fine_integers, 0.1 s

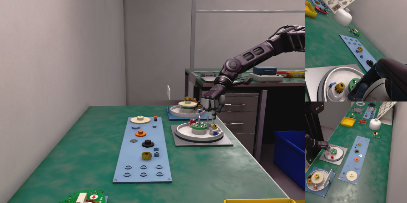R 373 -271 65, 2 23 -97, 69 70 18, 0, tips 18 37 68, 15 40 104, 5 36 63, -8 34 56, -19 33 50. Base. Camera 445 591 332, 16 -96 -24, -99 -16 -1
37337,-27099,6542,-11447,-28328,-3373,0,1759,3734,6764,1452,3970,10443,491,3615,6250,-847,3425,5569,-1910,3297,5050,0,0,0

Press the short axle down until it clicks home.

37229,-27085,5359,-11430,-28316,-3328,0,1815,3751,6779,1423,4032,10498,503,3634,6309,-844,3389,5610,-1892,3302,5065,0,6,0
